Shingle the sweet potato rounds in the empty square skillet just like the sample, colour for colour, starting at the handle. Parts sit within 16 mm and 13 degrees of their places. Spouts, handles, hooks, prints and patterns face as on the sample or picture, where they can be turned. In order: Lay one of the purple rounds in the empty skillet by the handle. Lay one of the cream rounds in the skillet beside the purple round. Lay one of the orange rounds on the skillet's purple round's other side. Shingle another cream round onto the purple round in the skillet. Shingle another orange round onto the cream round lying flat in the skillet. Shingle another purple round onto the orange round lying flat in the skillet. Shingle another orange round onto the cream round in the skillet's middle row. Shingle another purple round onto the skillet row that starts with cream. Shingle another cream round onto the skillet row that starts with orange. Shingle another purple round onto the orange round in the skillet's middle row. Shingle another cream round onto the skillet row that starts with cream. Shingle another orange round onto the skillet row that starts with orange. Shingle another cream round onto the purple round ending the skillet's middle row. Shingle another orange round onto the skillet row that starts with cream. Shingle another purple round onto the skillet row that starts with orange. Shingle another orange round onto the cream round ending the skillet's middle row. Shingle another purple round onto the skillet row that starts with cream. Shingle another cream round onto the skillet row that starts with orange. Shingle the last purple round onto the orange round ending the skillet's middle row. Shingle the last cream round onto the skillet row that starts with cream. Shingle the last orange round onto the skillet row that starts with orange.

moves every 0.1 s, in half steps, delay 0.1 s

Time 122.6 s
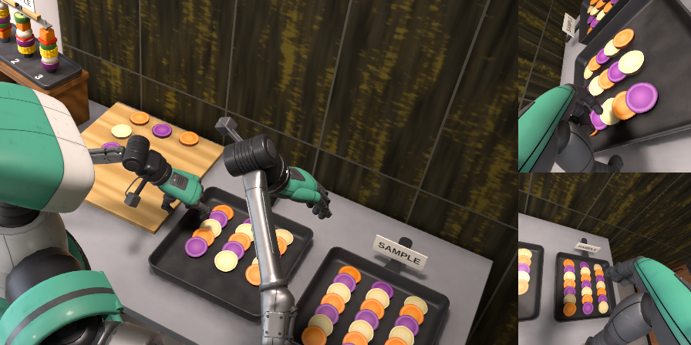C544 R536723456500600499585501553096t515488623i521606624m504606625r487607622l472604602e528715368 L490806532508598520402504517041t515491618i515415618m506457574r490459566l479460559e380776532

L461498599496484502500e468472511
L461498599496484502500e471474509
L461500599496484502500
L461500599498484501500
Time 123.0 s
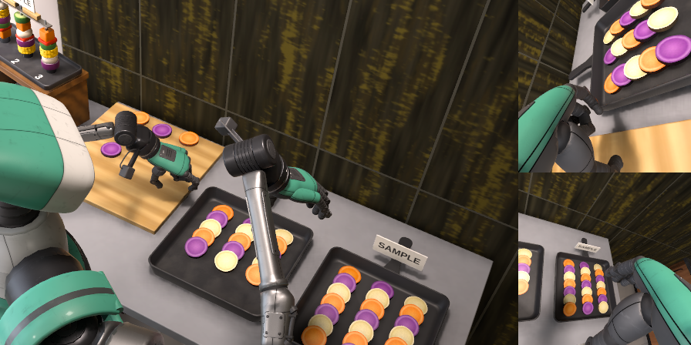C544 R536723456500600499585501553096t515488623i521606624m504606625r487607622l472604602e528715368 L481806553505598518400504505041t515491618i515415618m506457574r490459566l479460559e373770534

L461500599498486501500
L461498599496486502500
L463498598496484502500
L463498598498484501500
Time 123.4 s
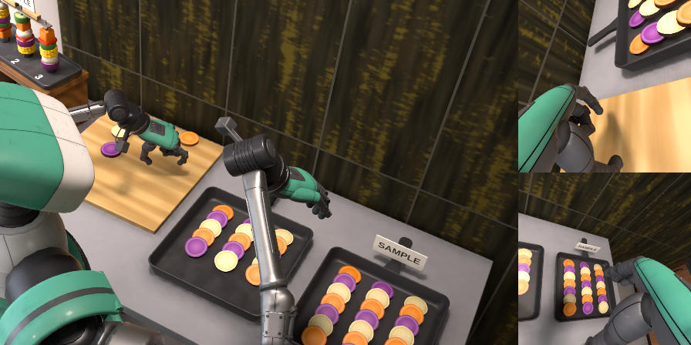C544 R536723456500600499585501553096t515488623i521606624m504606625r487607622l472604602e528715368 L472806575503599516400504494041t515491618i515415618m506457574r490459566l479460559e370766536

L461498599498484501500
L460498597496484502500
L461498599498484501500
L461498599499484503500
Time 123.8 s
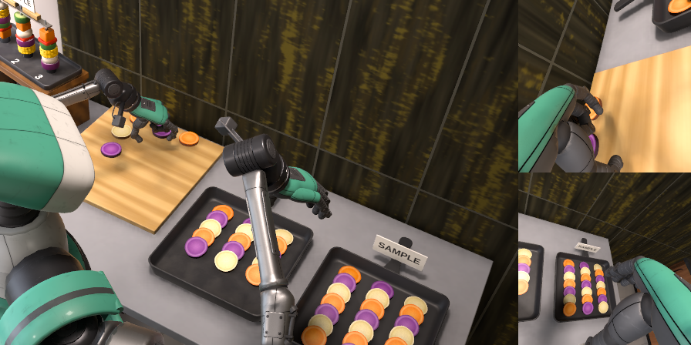C544 R536723456500600499585501553096t515488623i521606624m504606625r487607622l472604602e528715368 L464806596500599513402502482041t515491618i515415618m506457574r490459566l479460559e372763539

L461500599499484503500
L463504593498484501500
L468512582498486501500
L476520560498488501500
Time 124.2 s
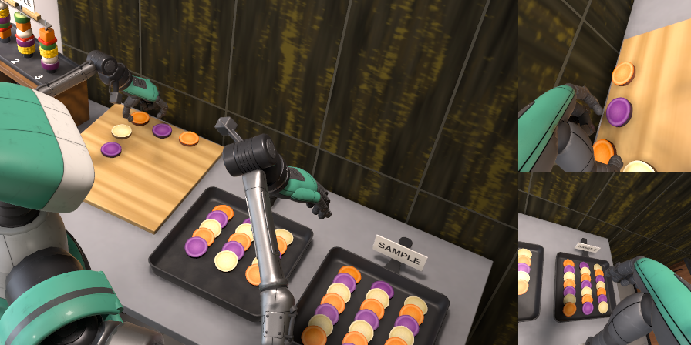C544 R536723456500600499585501553096t515488623i521606624m504606625r487607622l472604602e527715368 L456806615498599512404501472041t515491618i515415618m506457574r490459566l479460559e379761543

L485524538498492501500
L493518519501496502500
hold
hold
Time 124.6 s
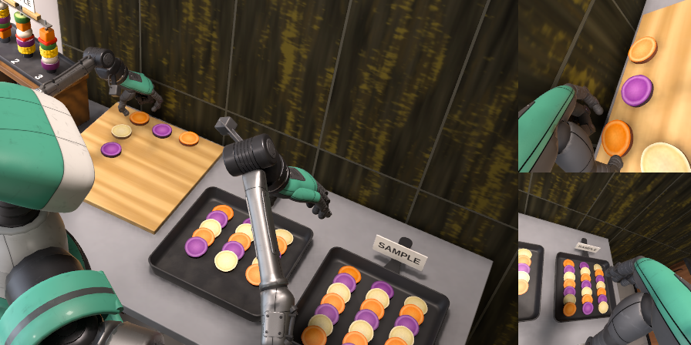C544 R536723456500600499585501553096t515488623i521606624m504606625r487607622l472604602e527715368 L451811626496600509406500465041t515491618i515415618m506457574r490459566l479460559e386761545

hold
L500522500
L501542502t500498497i500503496
L501540502t501492489i501508489
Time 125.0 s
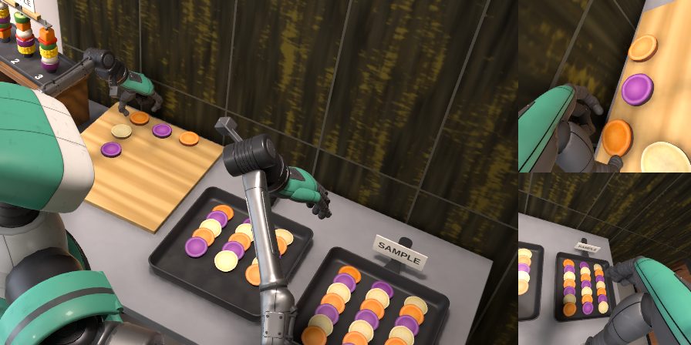C544 R536723456500600499585501553096t515488623i521606624m504606625r487607622l472604602e528715368 L451812626496599510406500465041t515491618i515415618m506457574r490459566l479460559e386761545

L499526503t501491492i500507495
L499516503t500497499i500502500m500500499r500500499
L500512500t499499502i500502502m500500497r500500497l500500498
Lt499497502i500505499
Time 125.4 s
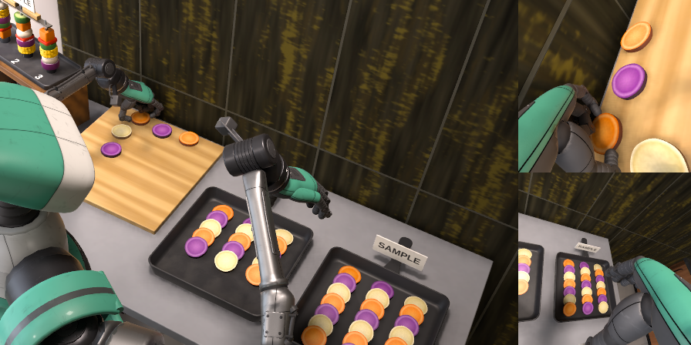C544 R536723456500600499585501553096t515488623i521606624m504606625r487607622l472604602e528715368 L451818627496599510407500464032t516485610i516421611m506457574r490459566l479460559e388763544

L499510498t500495499m500500497r500500497l501500497
L499496498t500494499i501505498m500500497r500500497
L501480497t501493499i501505499m500500497l501499498
L506466488i501506499m500500497r500500497l500500498
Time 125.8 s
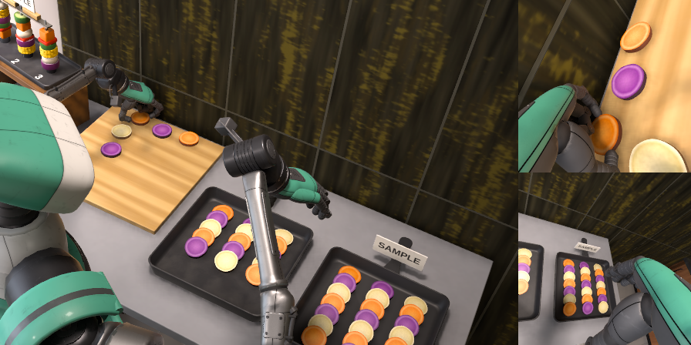C544 R536723456500600499585501553096t515488623i521606624m504606625r487607622l472604602e528715368 L451818627496599510407500464031t515485611i515422611m506457570r490460562l479460556e388763544

L507464481m500500497l500500498
L504476485m500500497r500500497l500500498
Li500505498m500500497l500499498
hold
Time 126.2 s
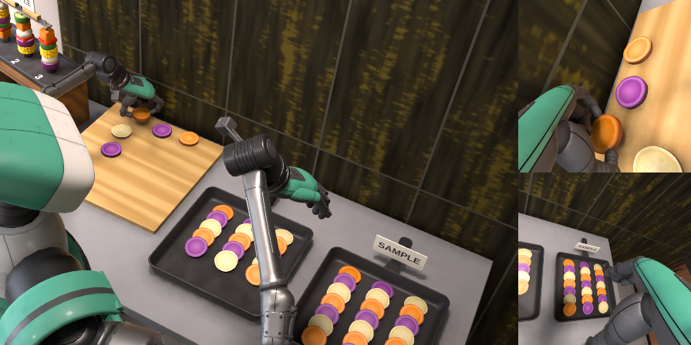C544 R536723456500600499585501553096t515488623i521606624m504606625r487607622l472604602e528715368 L452812624496599510407500464030t516484611i516423611m506456566r490460559l479460554e385762544

L501500502m500499498r500499498l500499498
L503498496
L508488480
L519480460500502500500t500494499m500499499r499498499
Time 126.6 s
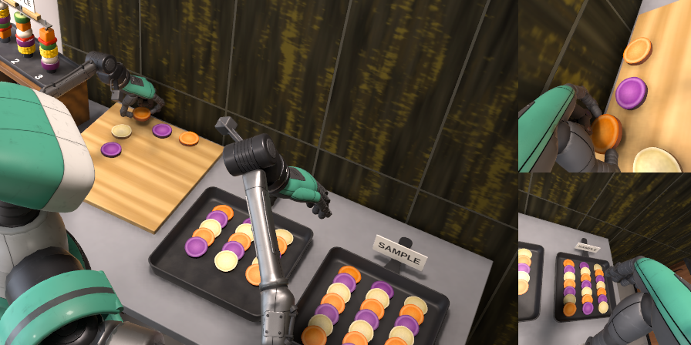C544 R536723456500600499585501553096t515488623i521606624m504606625r487607622l472604602e528715368 L453812624496599510407500465030t516484611i516423610m506456564r490459557l478459551e384762544

L529482435502506499500
L536486418502510499500
L542494407502514499500
L544498401502516499500
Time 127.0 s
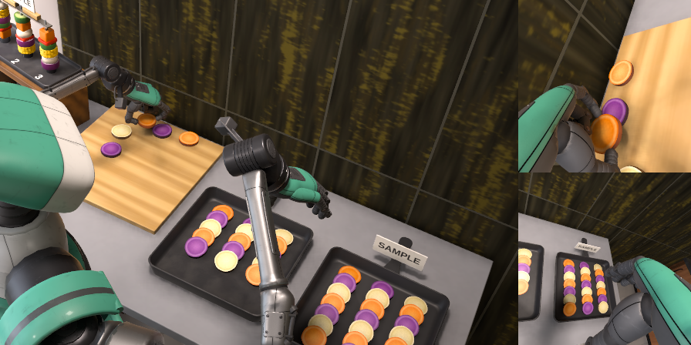C544 R536723456500600499585501553096t515488623i521606624m504606625r487607622l472604602e528715368 L457809614497599511406500467031t515484611i516423610m506455563r490457556l478459551e378762542

L545500399502516499500
L545500401502516499500
L545500401502516499500
L545500401502516499500
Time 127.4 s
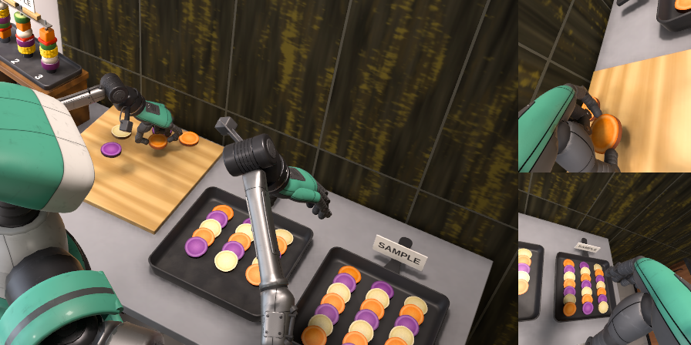C544 R536723456500600499585501553096t515488623i521606624m504606625r487607622l472604602e528715368 L468808590499599514402502480031t515484611i516423610m506455563r490457556l478459551e373765538

L545500401503516501500
L546500402503516501500
L546500402502516499500
L544500401502516499500
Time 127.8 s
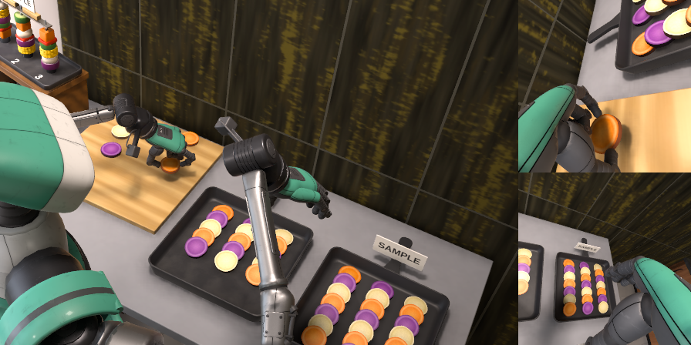C544 R536723456500600499585501553096t515488623i521606624m504606625r487607622l472604602e528715368 L478808569500599516400502492031t515484611i516423610m506455563r490457556l478459551e374768537

L544500401504516498500
L545500401504516498500
L545500401502516499500
L545498401502516499500
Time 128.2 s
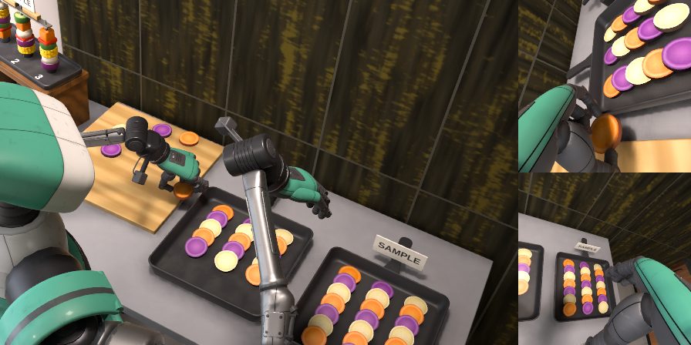C544 R536723456500600499585501553096t515488623i521606624m504606625r487607622l472604602e528715368 L488808547503598519400502503031t515484611i516423610m506455563r490457556l478459551e380773535

L544498401502516499500
L544500401502516499500
L546500402504516498500
L546502402504516498500
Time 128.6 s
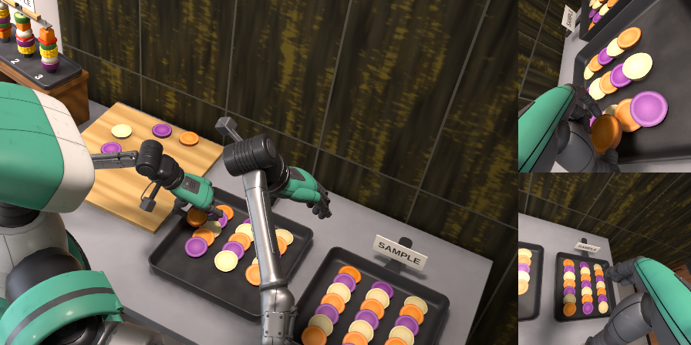C544 R536723456500600499585501553096t515488623i521606624m504606625r487607622l472604602e528715368 L498808526506598520401502516031t515484611i516423610m506455563r490457556l478459551e391780531

L544508403502516499500
L540518408502516499500
L533532426504516498500
L523544447504516498500
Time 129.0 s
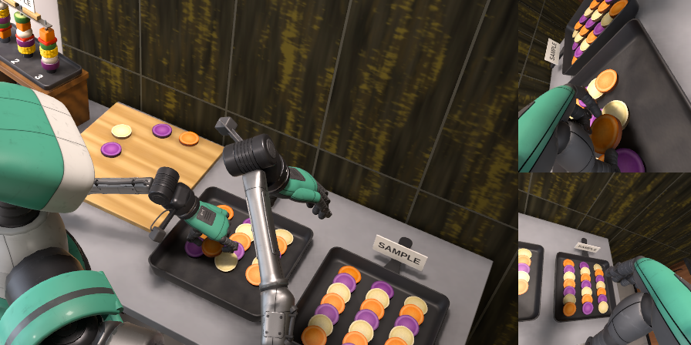C544 R536723456500600499585501553096t515488623i521606624m504606625r487607622l472604602e528715368 L508810505508597521404502527031t515484611i516423610m506455563r490457556l478459551e403786524

L513542472502514499500
L506534488500510500500t500496499i500504499
L501520497t500499500i500501500
L499508498t500500501i500500501
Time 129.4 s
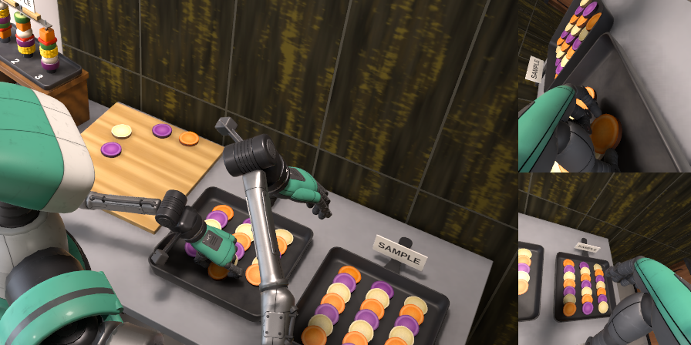C544 R536723456500600499585501553096t515488623i521606624m504606625r487607622l472604602e528715368 L512819497511597522407502537031t515484611i516423610m506455563r490457556l478459551e406788521

L497502499500500500500t500501502i500499503
L498498501t500502504i500498504
L500492500t499502505i500498505
L499488498t500503506i500497506
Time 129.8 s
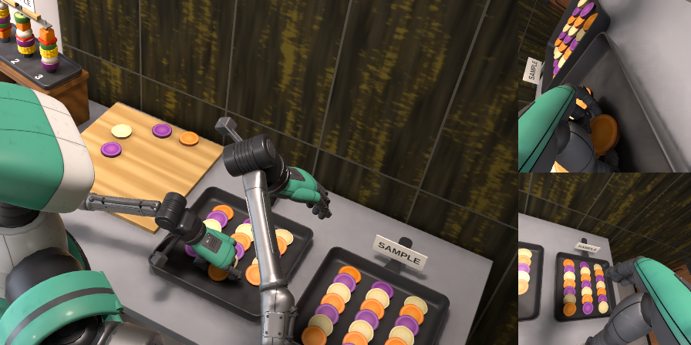C544 R536723456500600499585501553096t515488623i521606624m504606625r487607622l472604602e528715368 L512819497511597522407502537034t515486612i515421613m506455563r490457556l478459551e406788521

L499490498i500498504
Lt501502502i500498502m500501503r500501502l500501501
Lt501502500i500498500m500502507r500501504l500501503
Lt500502499i500498500m500502507r500503505l501503504
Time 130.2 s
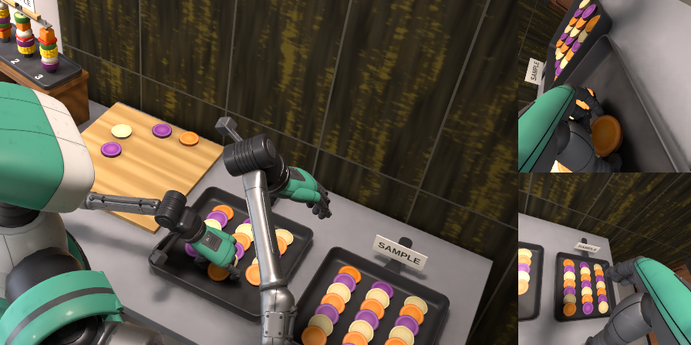C544 R536723456500600499585501553096t515488623i521606624m504606625r487607622l472604602e528715368 L512818497511597522407502537038t515489618i515418619m506455563r490457556l478459551e406788521

L500496500i500498500m500501507r500501506l501501505
L498486501m500500505r500500504
L495472504t500501500r500500504l500500502
L486458518498500501500i500499500r500500502l500500502
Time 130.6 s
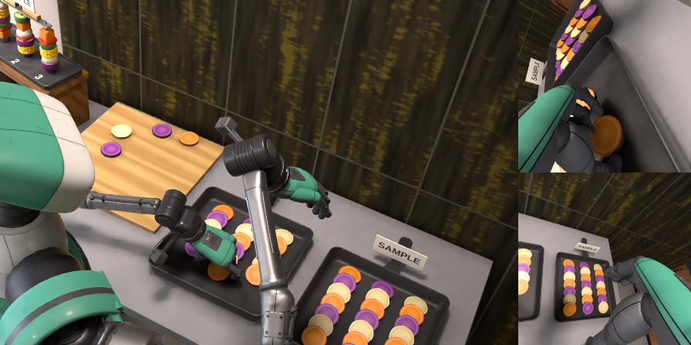C544 R536723456500600499585501553096t515488623i521606624m504606625r487607622l472604602e528715368 L511817497511597522407502537040t515491617i515415619m506457572r490459563l479461557e406787522

L474454533496500502500r500500502
L457460554495500503500l501500502
L443472572495500503500r500500501
L436484579495500503500e426466535
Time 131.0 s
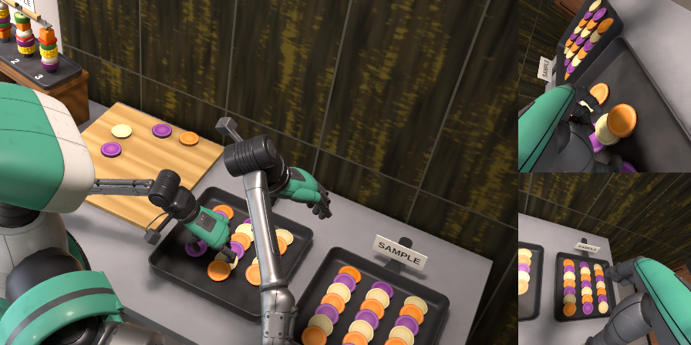C544 R536723456500600499585501553096t515488623i521606624m504606625r487607622l472604602e528715368 L506808504510597520407502537041t515491618i515415619m506457574r490459565l479461559e402784527

L435494582495500504500
L435498582495500504500
L435500582493500503500
L436500584493500503500
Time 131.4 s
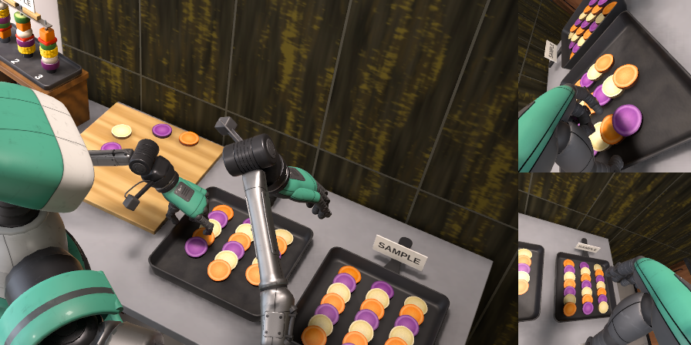C544 R536723456500600499585501553096t515488623i521606624m504606625r487607622l472604602e527715368 L492806521508598517407502537041t515492618i515415619m506457574r490459566l479461559e385775535

L436500584495500504500e434444516
L435500582495500504500e440448509
L435500582495500503500e446452504
L436498584495500503500e457462498
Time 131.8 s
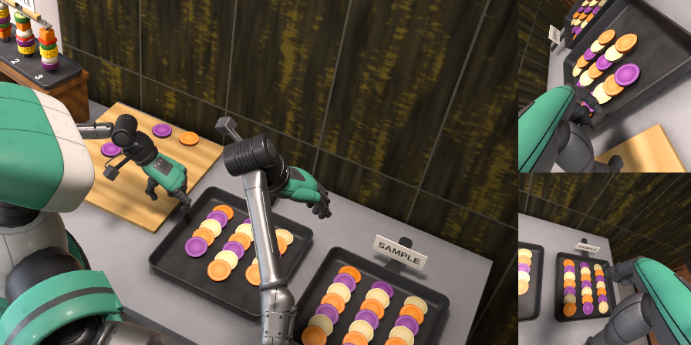C544 R536723456500600499585501553096t515488623i521606624m504606625r487607622l472604602e528715368 L478806539506599512407501537041t515492618i515415619m506457574r490459566l479461559e370763538

L436498584495500504500e468476493
L437498581495500504500
L437500581494500505500
L436500584494500505500
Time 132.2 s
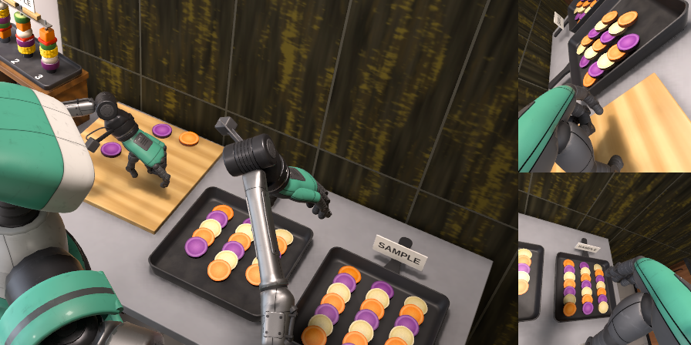C544 R536723456500600499585501553096t515488623i521606624m504606625r487607622l472604602e528715368 L464805557505600509407501537041t515492618i515415619m506457574r490459566l479461559e362757537

L436500584495500503500
L436500584495500503500
L435502582495500504500
L441504580495500504500
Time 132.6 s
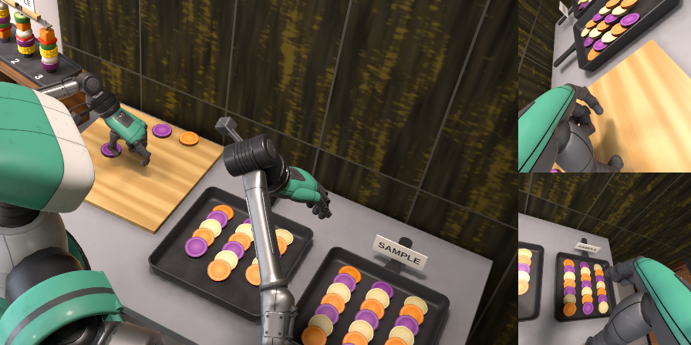C544 R536723456500600499585501553096t515488623i521606624m504606625r487607622l472604602e528715368 L449806575503600504407502537041t515492618i515415619m506457574r490459566l479461559e361757536

L447512570495500504500
L461520552497500504500
L476526534497500504500e512492512
L490518516e508494507
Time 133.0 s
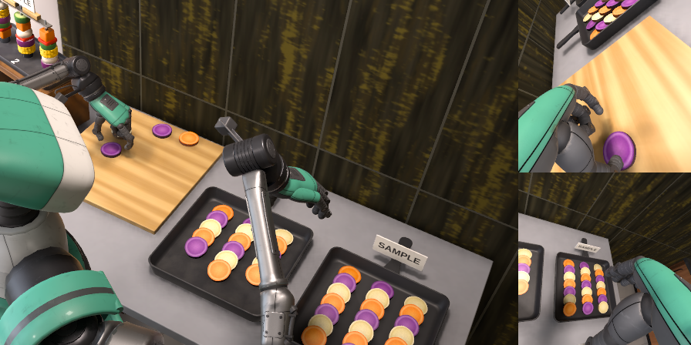C544 R536723456500600499585501553096t515488623i521606624m504606625r487607622l472604602e528715368 L438808590501600500407501537041t515492618i515415619m506457574r490459566l479461559e364756539

Le501496502
hold
L499500498
L500504500
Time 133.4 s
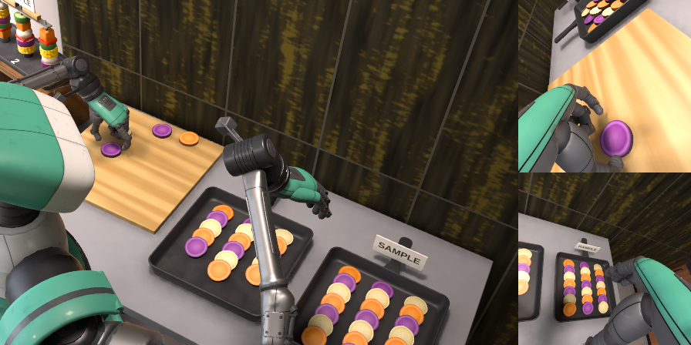C544 R536723456500600499585501553096t515488623i521606624m504606625r487607622l472604602e528715368 L437811592500600500407500537041t515492618i515415619m506457574r490459566l479461559e365755540

L500522500
L500540500t500498497i500503496
L500538500t501492489i501508489
L500528500t500491493i500507495
